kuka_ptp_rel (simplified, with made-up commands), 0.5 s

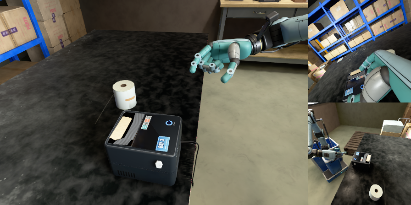R joints 24 -5 22 98 75 78 -40, 786 29 310, -15 89 -42, 98 19 5, 52, tips 18 8 147, 18 103 149, 7 52 89, -12 48 79, -25 47 71. Camera 523 492 585, 60 -54 -59, -70 -72 -4

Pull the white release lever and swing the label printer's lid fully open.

PTP_REL {A1 -3.51, A2 1.06, A3 3.28, A4 0.47, A5 -1.35, A6 -15.60, A7 -7.73}
GRIP(52.3)
SET_thumb({thumb_x 0.1, thumb_y 0.0, thumb_z 1.2})
